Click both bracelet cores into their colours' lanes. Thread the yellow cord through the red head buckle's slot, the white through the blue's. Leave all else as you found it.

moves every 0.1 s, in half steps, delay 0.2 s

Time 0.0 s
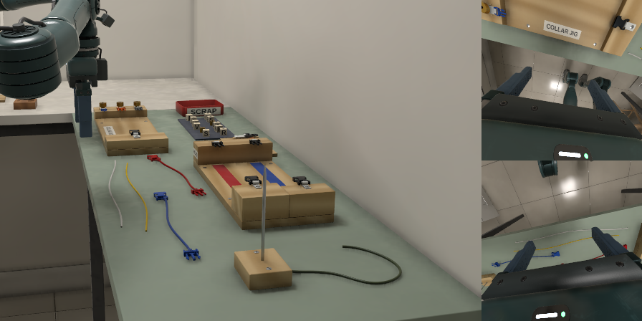C516 R428576567500600500471500596110e428535493 L403572668501600500529500404110e337529701

hold
B501499500
B503495500
B505489500
B508484500
B511479500
B513475500
B515471501
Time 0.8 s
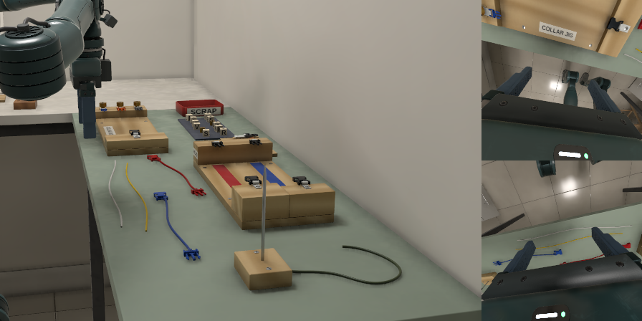C516 R432576563500600500471500596110e433535488 L406572664501600500529500404110e342529696

B516468501
B517465500
B518464500
B519463500
B520462501
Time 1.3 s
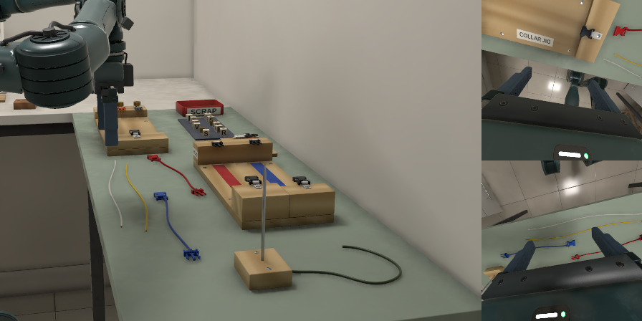C516 R445576549500600500471500596110e446535474 L419572650501600500529500404110e355529682

B519462501
B518464500
B517467500
B516470500
B514473500
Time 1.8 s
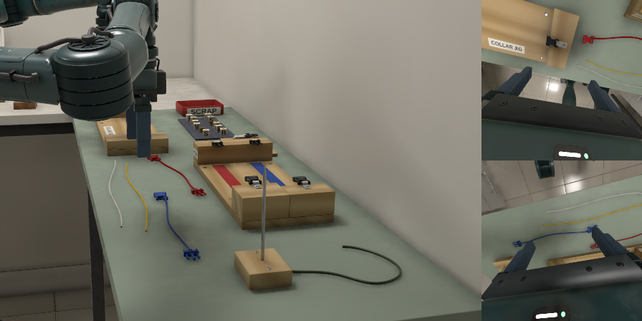C516 R460576533500600500471500596110e461535458 L434572634501600500529500404110e369529666

B512476500
B510481501
B507486501
B504491500
hold
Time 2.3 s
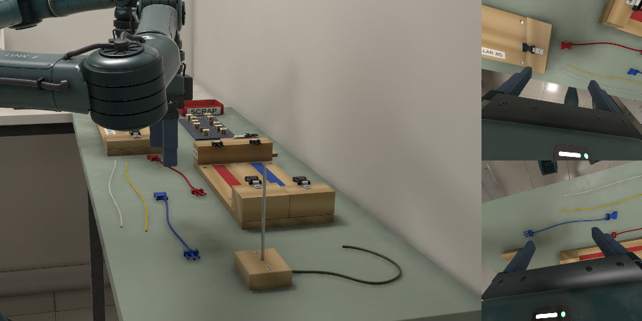C516 R470576523500600500471500596110e470535449 L444572624501600500529500404110e378529657

hold
hold
hold
hold
R501500497500504500460 L502502495500496500460
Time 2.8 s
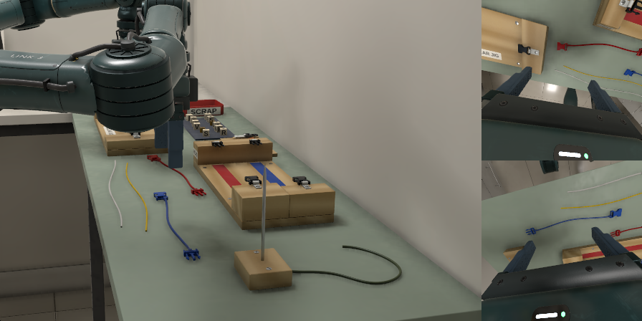C516 R471576522500600500471500596110e471535448 L445572623501600500529500404110e379529656

R503502496500510500460 L503504487500490500460
R504504491500518500460 L508506476500482500460
R505506488500526500460 L511508465500476500460
R508508485500532500463 L513510455500470500464
R509508482500536500500 L517510449500464500500
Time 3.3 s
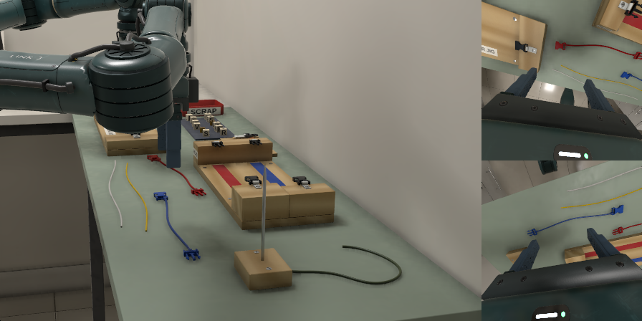C516 R472576521500600500480500598085e470536446 L446573619501600500538500407083e382529655

R508508480500538500500 L518512446500462500500
R508508480500540500500 L516512447500462500500
R509508482500540500500 L516512447500462500500
R511508481500538500500 L516512447500460500500
R511510481500538500500 L516512447500460500500e545490477
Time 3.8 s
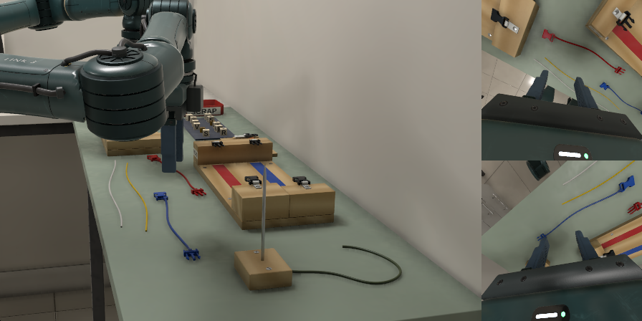C516 R474578516500600500514500599052e468537442 L450575606501600501566500425052e394528651

R509510482500538500500 L516512447500462500500
R507508483500538500500 L518510446500462500500
R509508482500540500500 L518512446500462500500
R511508481500540500500 L516512447499462498500
R509508482500538500500 L516512447499462498500
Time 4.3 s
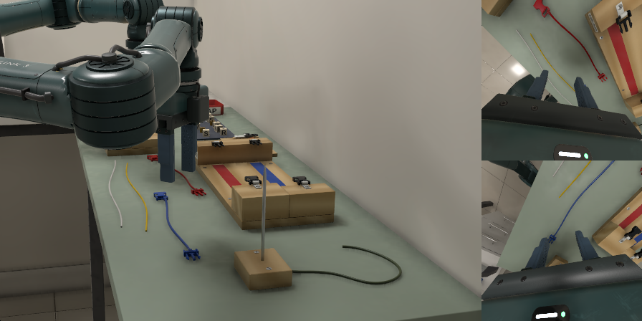C516 R476580512500600500545500589052e467538438 L454578593500600501586500449052e403527647

R509508482500538500500 L516512447500462500500
R509508482500538500500 L516512447500460500500
R510508479499538498500 L516512447500460500500
R508508480499538498500 L516512447500462500500
R508512480500540500500 L518516446500462500500
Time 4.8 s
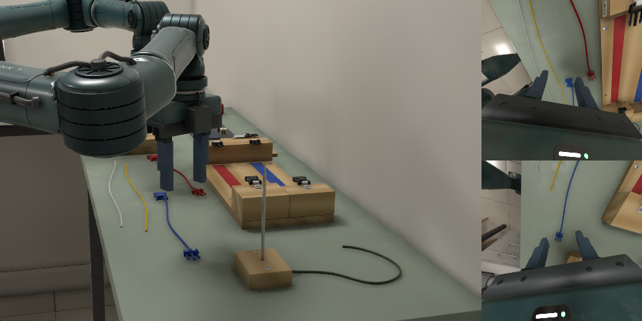C516 R479583506500600500576500565052e464539433 L459582577500600501599500486052e417528636

R510516479500538500500 L517522444499462498500e535502462
R511524481500534500500e489502483 L517528449499466498500e532504461
R509530482500530500500 L514530457499472498500
R508526485500522500500 L509526469498480501500
R504520491500512500500 L505518479498486501500
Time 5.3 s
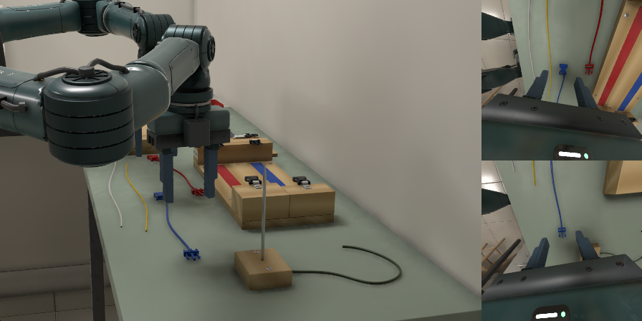C516 R481587501500600500593500536052e462540429 L464587564500600501598500519052e426530626

R503510496500506500500 L504510489
hold
R500500500
hold
R500502500500500500484 L500500500502500499484
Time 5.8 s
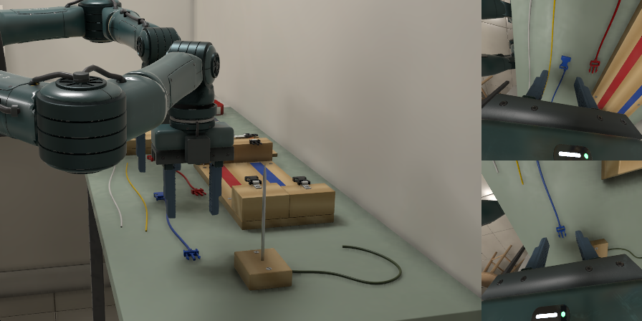C516 R482591499500600500596500528052e461541428 L465591560500600500596500527052e428531624

R498508501 L500506500
R496518502 L501516502
R495532503500498500500 L504530503
R493546504 L505540502
R495550503 L504546500
R497546504501500497500 L502542499
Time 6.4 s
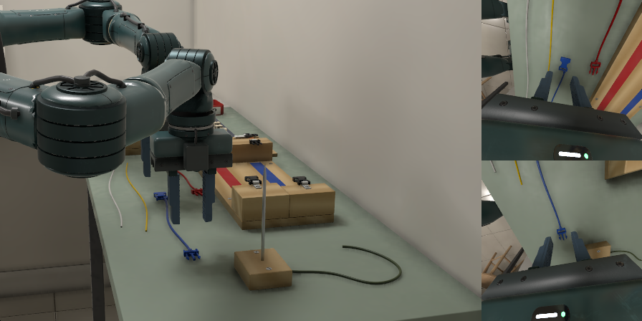C516 R481596500500600500596500528036e461544428 L466595560500600501596500527036e428534624

R498534501 L500534500
R498524501 L500522500
R502510499500500500500 L500512500
L500504500
R500500500
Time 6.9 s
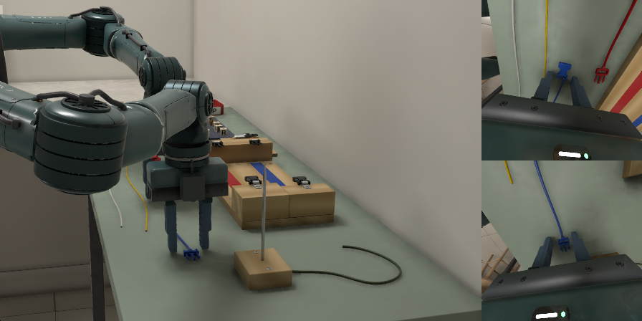C516 R481605501501600500596499528036e460547428 L466604560500600501596500527036e428538623

R500500500500500500464 L500498500500498500464
hold
hold
hold
hold
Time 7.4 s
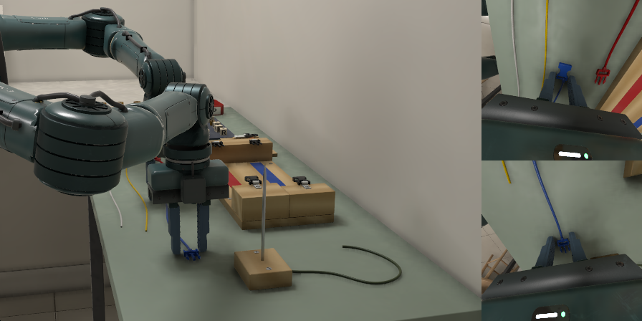C516 R481605500501600500596499528022e460547428 L466604560500600501596500528021e428538623

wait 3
R500490500 L500490500
R500474500 L500476500
R498450501 L500452500e500470504
R500430500e503482501 L500430500e497458504
R500410500e505464502 L501410502e496450502
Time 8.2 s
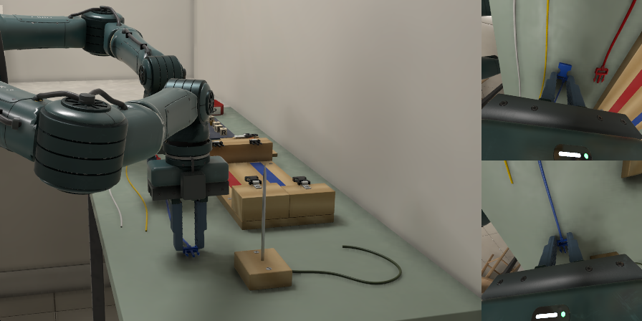C516 R481602500501600500596499528021e460545428 L466601560500600501596500528020e428535623

R498400501 L500400500
R498402501 L500404500
R498418501 L500420500
R500442500 L500444500
R500466500 L500464500
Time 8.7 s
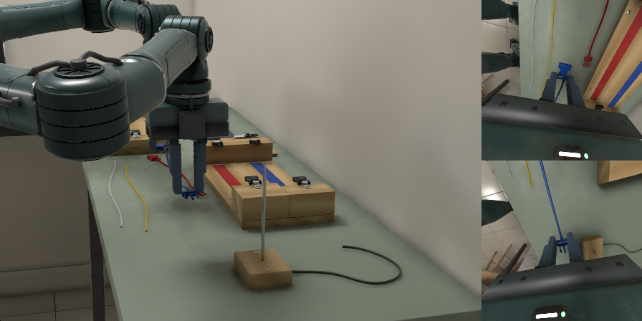C516 R481578500501600500596499528021e462536429 L466577560500600500596500528020e427523624

R500486500 L500484500
hold
hold
R500500500
hold
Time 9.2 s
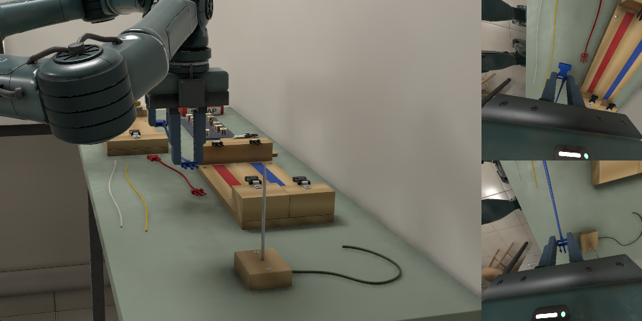C516 R481572500501600500596499528021e462534429 L466570560500600500596500528020e427521623

hold
hold
B501502500
B505507500
B513514500
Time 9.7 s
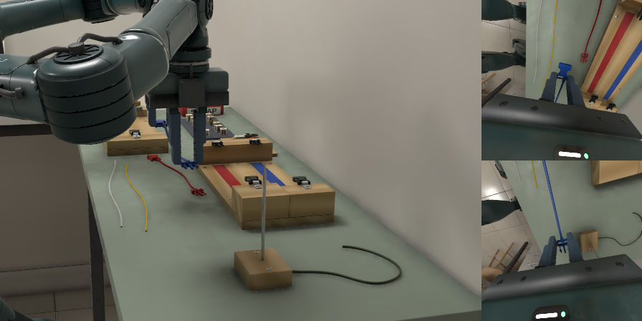C516 R481571500501600500596499528021e462534430 L466570560500600500596500528020e427521623

B520521500
B525527500
R501500502 B528531500
B529532499
B527530499
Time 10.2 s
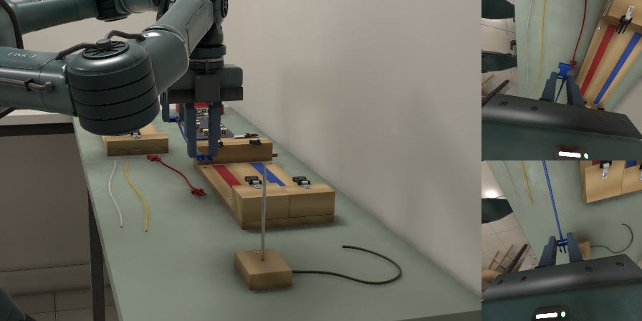C516 R487571514501600500596499528021e469534444 L472570574500600500596500528020e434521637

B523525500
B516518500
B509509500
hold
hold
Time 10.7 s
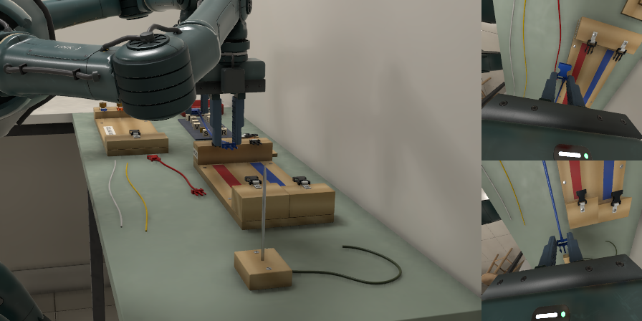C516 R494572529501600500596500528021e476534458 L480571589500600500596500528020e441521652

hold
hold
hold
hold
R500492500
R499482503 L501500497
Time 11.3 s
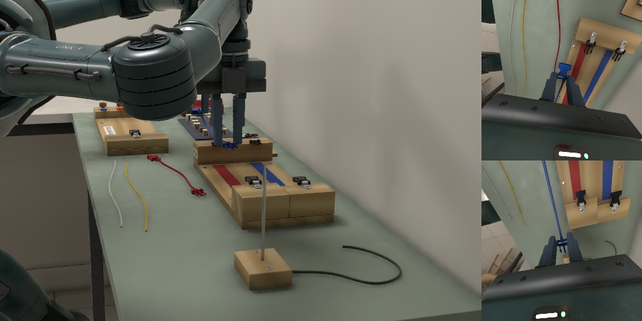C516 R494571528501600500596499528021e476534457 L480571588500600500596500528020e441521651

R498464505e503476505
R503452505e503460510 L504502496
R521458514e507460519 L523508502
R540480527e513466529 L545516509
R564506537e520480544 L569524517
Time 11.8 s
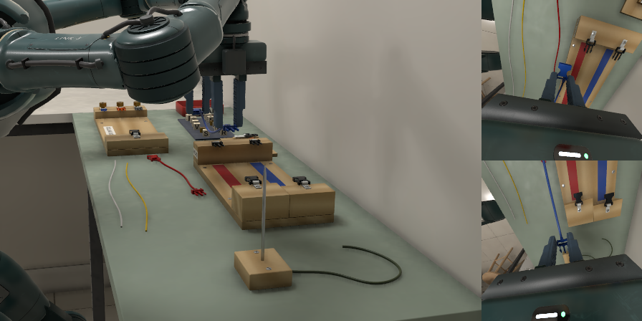C516 R496563530501600500596499528021e477527460 L481571588500600500596500528020e442522650

R577526542 L583530523
R583536543 L589532525
R583538545 L589532525
R577540542502500499500 L583534523
R570544536 L573534521
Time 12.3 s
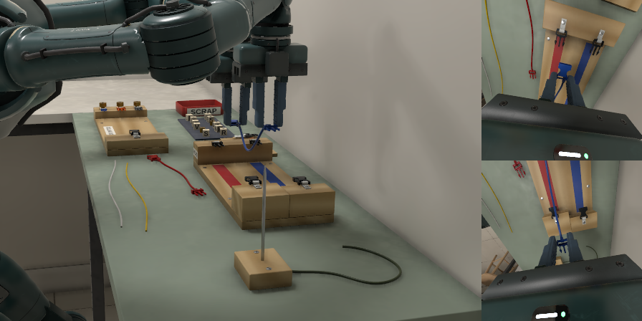C516 R515568541500600500596500528021e483526474 L502579593499600500596501528020e447527642

R545550522 L547538512e514512470
R519550511 L522538507e505512488
R504536503 L504530507
R500518500 L498520510
R500504500
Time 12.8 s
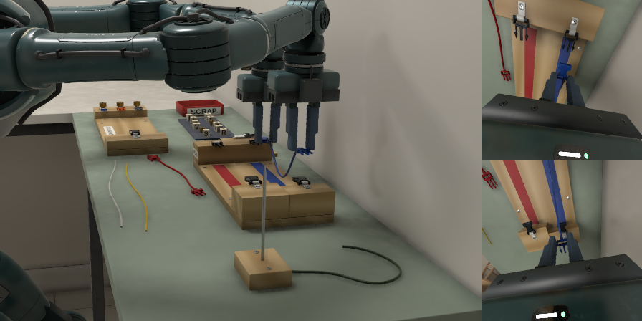C516 R525580546500600500596500528021e486531482 L513588597500600501596500528020e450532636

L498502501
hold
hold
hold
hold
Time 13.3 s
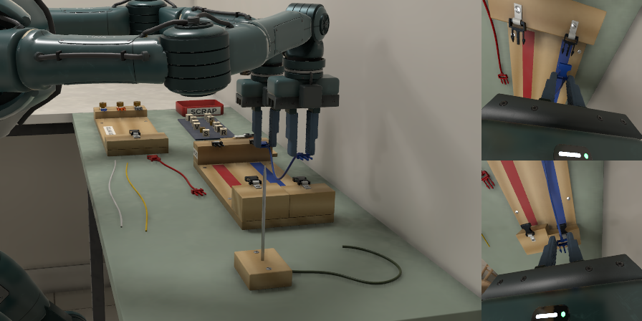C516 R525580546500600500596499528021e486531482 L513589598500600500596500528020e449532637

hold
hold
hold
hold
hold
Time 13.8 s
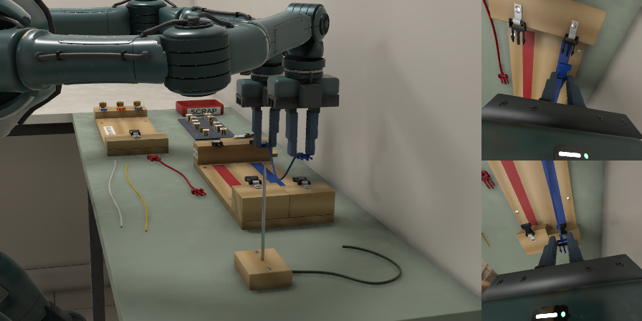C516 R525580546500600500596499528021e486531482 L513589598500600500596500528020e449532637

hold
L498502505500502500500
L496504509
L495506512
L496506511
L498506510
L497504508
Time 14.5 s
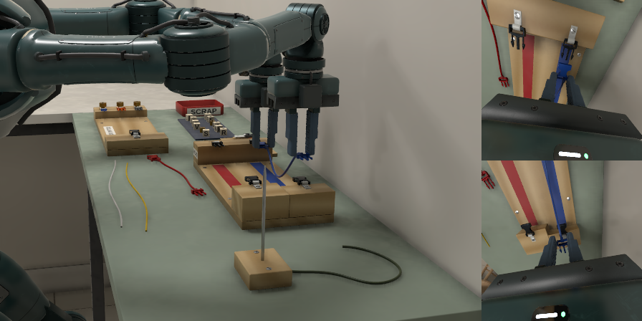C516 R525580546500600500596499528021e486531482 L512590600500600500596500527020e449533639

L497502508
L497500508
hold
hold
hold
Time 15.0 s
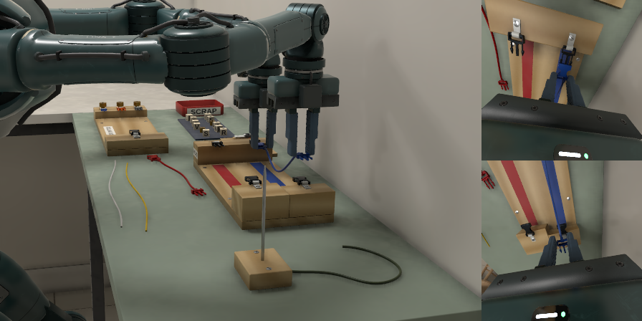C516 R525580546500600500596499528021e486531482 L511590602500600500596500527020e448533641

L500500504
L498500510
L497500515
L495500521502500499500
L493500526
L493500530
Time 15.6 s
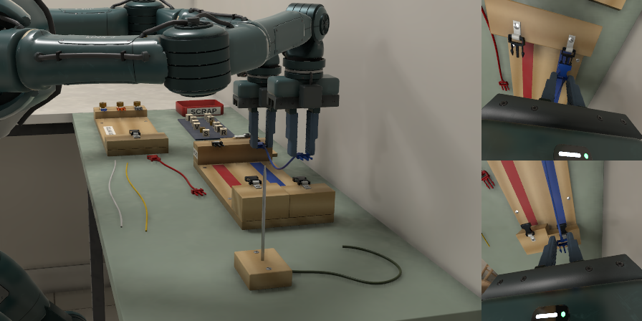C516 R525580546500600501596500528021e486531482 L511590602500600499596500527020e447533643

L494500523
L496500518
hold
hold
L499500512
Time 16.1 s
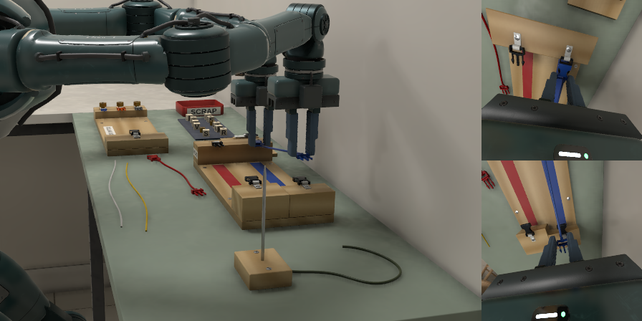C516 R525580546500600501596500528021e486532482 L510590606501600499596499527020e446533645

L499500507
L501500502
L503500496
hold
hold
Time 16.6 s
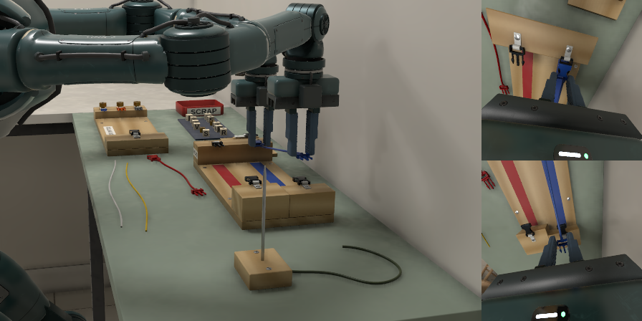C516 R525580547500600500596499528021e486531482 L510590606500600501596500528020e446533644

L501500497500500500524
hold
hold
hold
hold
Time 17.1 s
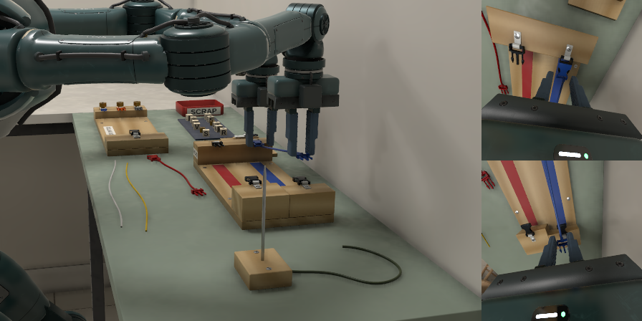C516 R525580547500600501596499528021e486531482 L510590605500600501596500528042e447533644

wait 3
R498502505 L500490500500500500508
R497504515 L498476501
R493506530 L487458505
R489508544 L468450512500498500500e479470533
R485512559501500497500 L439466522499494498500e461474560
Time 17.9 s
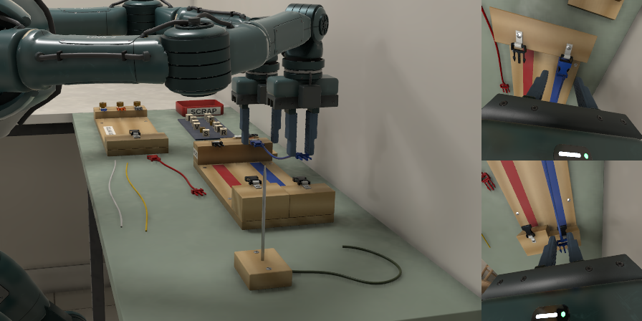C516 R524581549500600500596500528021e486532485 L510587605500600501596500528052e446531645

R483518564 L413490531498492501500
R488532547 L400506537498490501500
R496540522 L398508538498490501500
R500532500 L397508536499490503500
R503518492 L397508536499490503500
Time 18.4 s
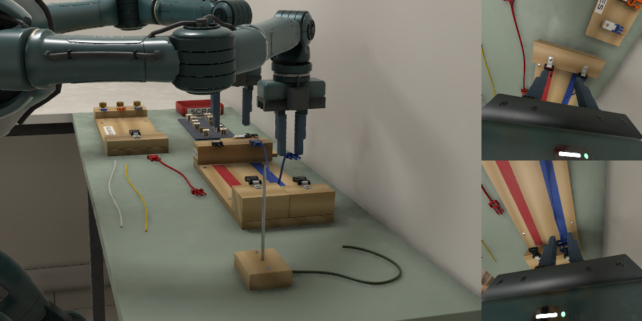C516 R521586562501600500596499528021e487534494 L490582612501600500594499534052e432528664

R503508492 L397510536500490500500e420498559
L401514535500492500500
R500500500500498500500 L414522530499494503500
L431532524499494503500
L454530516
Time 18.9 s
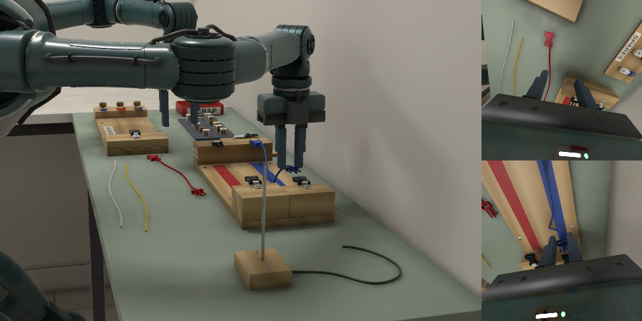C516 R521590561501600501596498528021e487536493 L464585621502600500591498541052e411530678

L473520509
L488510504
hold
hold
hold
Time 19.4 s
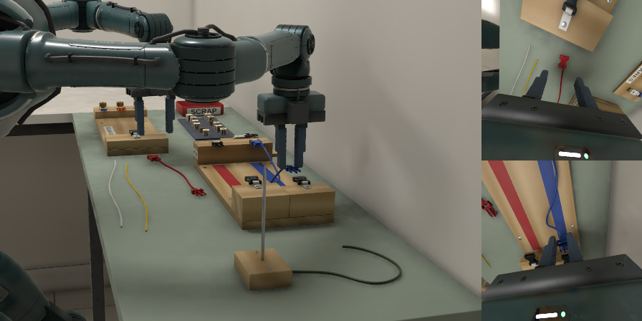C516 R521590561501600501596498529021e487536493 L455590624501600500590499543052e405532681

R501502493
R501506488500502500500
R503508487
R502506490
R502506490
R502506490
